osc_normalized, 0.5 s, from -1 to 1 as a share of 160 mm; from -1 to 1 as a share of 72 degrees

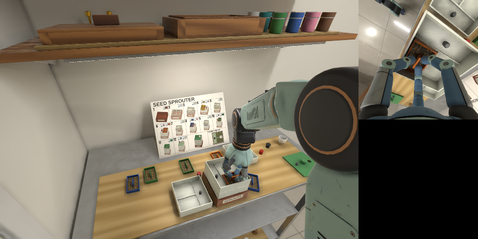R 391 -134 125, -7 -1 -100, 100 2 -7, 14, tips 0 -15 146, 13 8 145, -12 8 146. Base. Head -16 34. Camera 60 186 662, 80 -23 -56, -28 -96 0

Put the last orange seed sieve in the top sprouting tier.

[0.012, -0.003, 0.000, 0.000, 0.000, 0.000, 0.77, 0.000, -0.007, 0.006, 0.000, 0.000, 0.000, -0.009, 0.003, 0.003, 0.000, 0.000, 0.000, 0.000, 0.000]
